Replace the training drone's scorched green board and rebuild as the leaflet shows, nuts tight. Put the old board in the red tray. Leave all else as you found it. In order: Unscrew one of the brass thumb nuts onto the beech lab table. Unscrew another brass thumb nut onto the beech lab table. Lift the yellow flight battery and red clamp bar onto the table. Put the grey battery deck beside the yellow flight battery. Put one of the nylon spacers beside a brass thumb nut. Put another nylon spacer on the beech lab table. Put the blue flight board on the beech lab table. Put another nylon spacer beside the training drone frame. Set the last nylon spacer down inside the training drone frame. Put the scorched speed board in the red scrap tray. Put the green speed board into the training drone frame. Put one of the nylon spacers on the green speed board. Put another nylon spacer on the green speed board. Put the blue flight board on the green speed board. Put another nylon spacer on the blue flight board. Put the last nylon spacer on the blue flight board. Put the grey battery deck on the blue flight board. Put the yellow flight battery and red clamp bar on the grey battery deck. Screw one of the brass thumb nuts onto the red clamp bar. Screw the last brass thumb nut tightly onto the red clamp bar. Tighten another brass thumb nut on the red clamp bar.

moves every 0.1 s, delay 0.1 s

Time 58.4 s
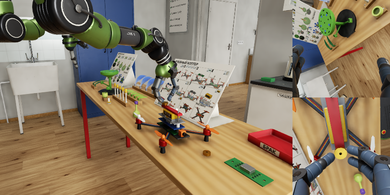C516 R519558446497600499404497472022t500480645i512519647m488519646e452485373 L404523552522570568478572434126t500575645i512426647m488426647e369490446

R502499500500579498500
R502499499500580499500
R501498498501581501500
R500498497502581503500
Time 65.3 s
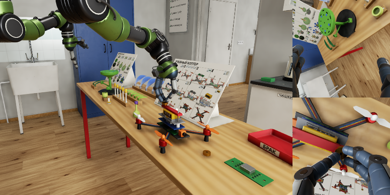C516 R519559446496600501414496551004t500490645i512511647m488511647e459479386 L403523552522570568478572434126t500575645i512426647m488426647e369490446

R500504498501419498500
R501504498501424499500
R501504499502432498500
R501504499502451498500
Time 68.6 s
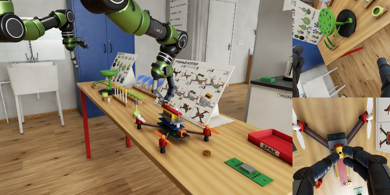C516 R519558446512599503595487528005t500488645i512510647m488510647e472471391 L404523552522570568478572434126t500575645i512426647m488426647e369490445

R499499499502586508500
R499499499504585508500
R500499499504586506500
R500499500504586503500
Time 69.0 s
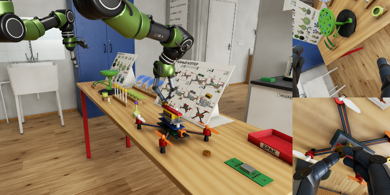C516 R519558446505600496582494443005t500488645i512510647m488510647e470476383 L404523552522570568478572434126t500575645i512426647m488426647e369490445

R500499500503586501500
R499499500502585499500
R499498500502581499500
R500498500502575498500
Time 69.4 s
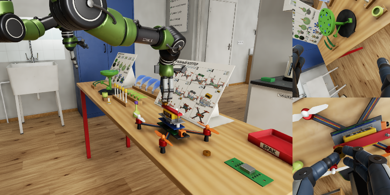C516 R519558446499600495508495400005t500488645i512510647m488510647e460483374 L404523552522570568478572434126t500575645i512426647m488426647e369490445

R501499501503564498500
R501504502503544497500
R501507502502524498500
R500507501501506499500
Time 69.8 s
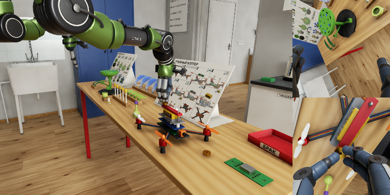C516 R519558446498600498447497415005t500488645i512510647m488510647e453486370 L404523552522570568478572434126t500575645i512426647m488426647e369490446

R500504499500490499500
R499504498500471500500
R499503498500454500500m500501500
R499503499500439500500
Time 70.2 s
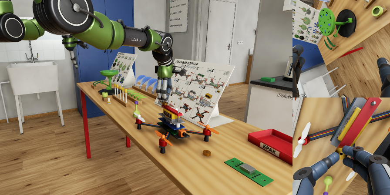C516 R519559446499600497456497410004t500488645i512510646m488509646e454485371 L403523552522570568478572434126t500575645i512426647m488426647e369490446

R499503499501428500500i500501501
R499503499501421500500t500501500
R499503499502418501500m500502501
R498503499501416500500i500502501m500503501
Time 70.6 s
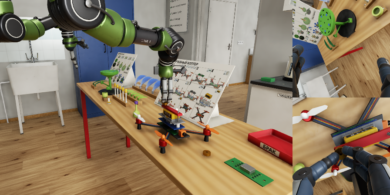C516 R519559446502600496525496403005t500488645i512510646m488509646e460483374 L404523552522570568478572434126t500575645i512426647m488426647e369490446

R498503499499416499500
R498503498498416497500
R497503498497416496500t500501500i500502501m500503502
R498503497498417495500
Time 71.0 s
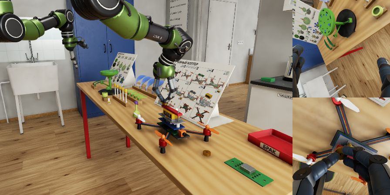C516 R519559446508600498594492466006t500488645i512510646m488511646e472474385 L403523552522570568478572434126t500575645i512426647m488426647e369490446

R498503496499417495500
R499503496500417497500t500501501
R500503496500416498500t500502501i500499500
R501503496499416499500
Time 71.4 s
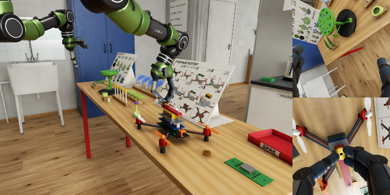C516 R519559446512599506592487538006t500488645i512511647m488512647e473471390 L403523552522570568479572434126t500575645i512426647m488426647e369490446

R501504497499416500500m500499499
R502504498497417501500
R502504498495417501500
R502504499494416500500t500501500
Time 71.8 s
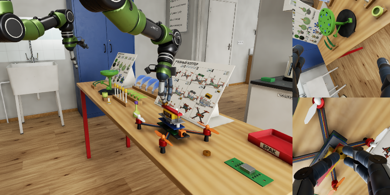C516 R519559446504599512531487594005t500489646i512510647m488511647e471470394 L403523552522570568478572434126t500575645i512426647m488426647e369490446

R500504500493416499500
R500503500493416497500
R499503500494416496500
R499503499495416496500
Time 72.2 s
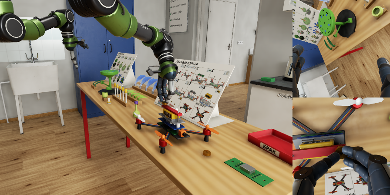C516 R520559446497600506449493586004t500489646i512510647m488511647e466473392 L404523552522570568478572434126t500575645i512426647m488426647e369490446

R499503499497416497500t500501500i500501500
R499503498499417497500t500501500
R499503498500417498500t500500499
R499503498500420498500
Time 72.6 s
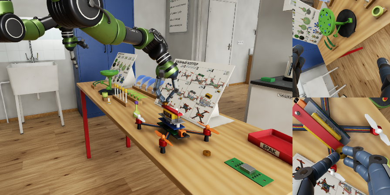C516 R520559447496600501402496518004t500489646i512510646m488510646e457481382 L404523552522570568478572434126t500575645i512426647m488426647e369490446

R499503498500425498500
R500503498501435498500t500501500i500502501
R501502498501455498500t500499500
Rt500503499i500499500m500499500
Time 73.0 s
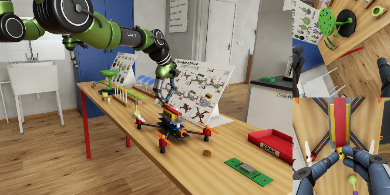C516 R519559447497600498416496446005t500488645i512510646m488510646e453485373 L404523552522570568478572434126t500575645i512426647m488426647e369490446

R501503498501488499500t500507497i500495498m500495498
R501503498t500510495i500492497m500493497
Rt500509496
Ri500497499m500497499
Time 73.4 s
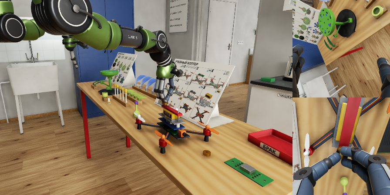C516 R520559447499600499425498434000t500491643i512505644m488505644e452486371 L404523552522570568478572434126t500575645i512426647m488426647e369490446

Rt500496503i500506503m500506503
R498499495t500495503i500507503
R498496496t500494503i500507503m500507503
R499494497499506500500i500507502m500506502
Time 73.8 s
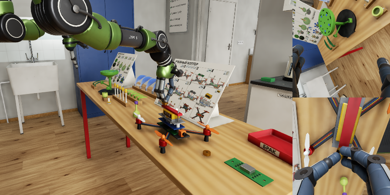C516 R520559447499600499425498433000t500490645i512507645m488507645e452486371 L404523552522570568478572434126t500575645i512426647m488426647e369490445

R500494498499520500500i500505502m500505502
R500495499500537500500t500501500i500501501m500501501
R500497499500554500500t500502499i500499500m500499500
R500498498500566500500
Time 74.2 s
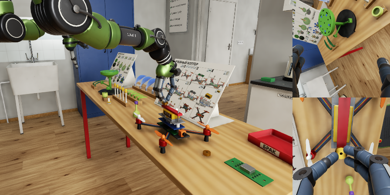C516 R519558446498600498413497451008t500487646i512512647m488512647e452486372 L404523552522570568478572434126t500575645i512426647m488426647e369490446

R500498498500574499500
R501498499500579499500
R501498499500581499500
R501498499500582500500
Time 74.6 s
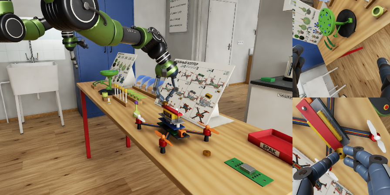C516 R519558446496600501403496523005t500488645i512511647m488511647e455483379 L404523552522570568478572434126t500575645i512426647m488426647e369490446

R501498498501582502500
R500498497503581503500
R499498496505581503500
R498499495505581503500
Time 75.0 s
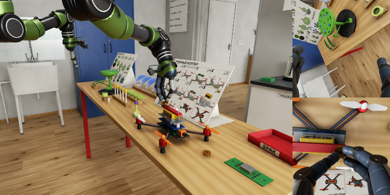C516 R520558446498600508462492592005t500488645i512511647m488511647e465474391 L404523552522570568478572434126t500575645i512426647m488426647e369490445

R498499496505582502500
R498499497504582501500
R498498498503581501500
R497499498501581501500
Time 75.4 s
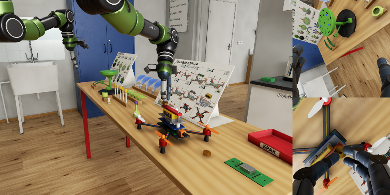C516 R519558446506599512534487593005t500488645i512511647m488511647e469471393 L404523552522570568478572434126t500575645i512426647m488426647e369490445

R497498499500581502500
R498498500499581504500
R499498500499581505500
R500499500500581507500
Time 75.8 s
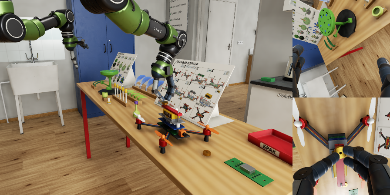C516 R519557446512599503596488527005t500488645i512511647m488511647e473471390 L404523552522570568478572434126t500575645i512426647m488426647e369490445

R500499499501582508500
R499500499503576508500
R499503499503556507500
R498507498502532504500
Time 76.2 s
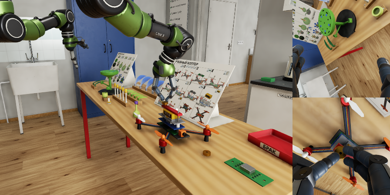C516 R519558446506600497590494457005t500488645i512511647m488511647e472474385 L404523552522570568478572434126t500575645i512426647m488426647e369490445

R499507499501510502500
R499505499500491499500
R499504499499467496500
R498504498499444494500
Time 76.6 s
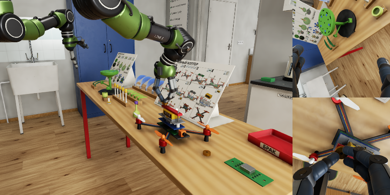C516 R519559446503600498584496446005t500488646i512511646m488510646e471476383 L404523552522570568478572434126t500575645i512426647m488426647e369490445

R498503498499427493500
R499503497499418494500
R499503496500415495500
R500503495500413497500
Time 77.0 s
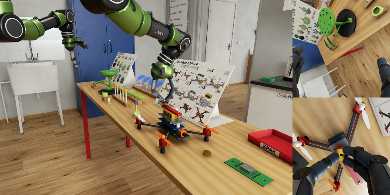C516 R519559447511599503599489513005t500488645i512511647m488510647e473472389 L403523552522570568479572434126t500575645i512426647m488426647e369490446

R501503494499413498500
R502503494498413499500t500501501
R503504495497413500500t500502501
R503504497495413500500
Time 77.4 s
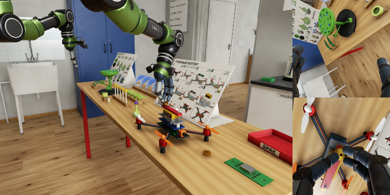C516 R519559446506599512552486584006t500488645i512511647m488510647e472470393 L403523552522570568479572434126t500575645i512426647m488426647e369490446

R503504498493413499500
R502504500492413498500
R501504500492413496500
R500503501494413495500
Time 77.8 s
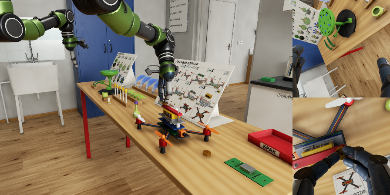C516 R520559446497600508468491594005t500489646i512511647m488510647e468472394 L404523552522570568478572434126t500575645i512426647m488426647e369490446

R500503500496413495500
R500503499498413496500
R499503499499413497500m500501500
R499503499500414498500
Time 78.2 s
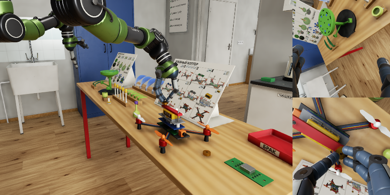C516 R520559446496600501406496534005t500488646i512510646m488510646e458480385 L404523552522570568478572434126t500575645i512426647m488426647e369490446

R499503499500419498500
R499503499501425498500t500501499
R500503499501440498500
R500503499501461498500
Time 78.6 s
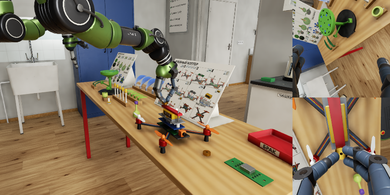C516 R519559446497600498411496454005t500488646i512510646m488510646e453485374 L404523552522570568478572434126t500575645i512426647m488426647e369490446

hold
R501503498501491499500
R501503498m500501501
hold
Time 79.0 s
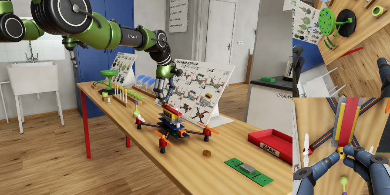C516 R519559447498600499425498434005t500489645i512512646m488510646e452486371 L403523552522570568479572434126t500575645i512426647m488426647e369490446

hold
hold
R500501497t500491500i500508500m500510500
R500498497499501499500t500489500i500512500m500514500
R500496497499511499500t500490500i500513500m500515500
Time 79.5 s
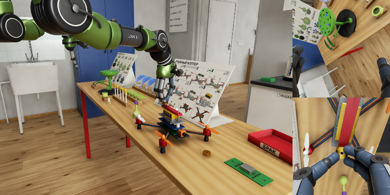C516 R520559447498600499425498433012t500485645i512514646m488514646e452486371 L404523552522570568478572434126t500575645i512426647m488426647e369490446

R500495497499523500500i500509501m500506500
R499495498500541500500i500501500m500501500
R499497498500555500500i500498500m500498500
R500498499500567499500m500498500
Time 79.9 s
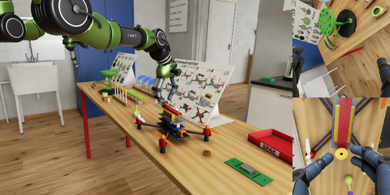C516 R519558446497600499411497454029t500477645i512524647m488524646e452485373 L404523552522570568478572434126t500575645i512426647m488426647e369490446

R501499499500574499500
R502500500500578498500
R501501499499580499500
R501502498500581500500
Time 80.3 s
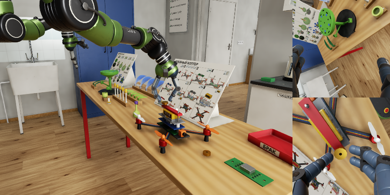C516 R519558446496600501401496517028t500477645i512522647m488522646e455483379 L404523552522570568478572434126t500575645i512426647m488426647e369490446

R500502497502581502500
R500502496504580503500
R499501496505580504500
R499500496505580503500
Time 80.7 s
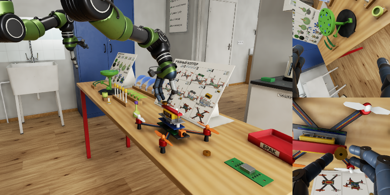C516 R519559446498600506446494584028t500477645i512522647m488522646e463475390 L404523552522570568478572434126t500575645i512426647m488426647e369490446

R498499497505580502500
R498499497504581501500
R497499498502581500500
R498499499501580501500
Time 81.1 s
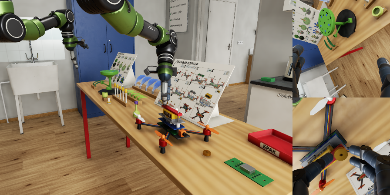C516 R519559446504599512526487596028t500477645i512522647m488522646e470471394 L404523552522570568478572434126t500575645i512426647m488426647e369490445

R498499500499580502500
R499499499499580504500
R499499500499580505500
R499499499500580507500
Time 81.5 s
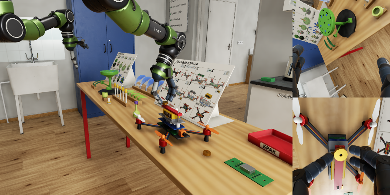C516 R519559446512599506588487545028t500477645i512522647m488522646e473470392 L404523552522570568478572434126t500575645i512426647m488426647e369490445

R499499499501580508500
R500498499503581507500
R500499499503581506500
R500503499504581504500
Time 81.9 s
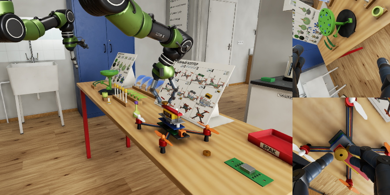C516 R519559446507600498593493465028t500477645i512522647m488522646e472474385 L404523552522570568478572434126t500575645i512426647m488426647e369490445

R500507499503579502500
R499508499503561501500
R499505500502539500500
hold
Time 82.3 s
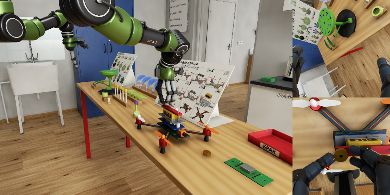C516 R519561446501600497539497408028t500477645i512522647m488522646e464481376 L404523552522570568478572434126t500575645i512426647m488426647e369490445

hold
R500500499
hold
Rt500502500i500498500m500498500
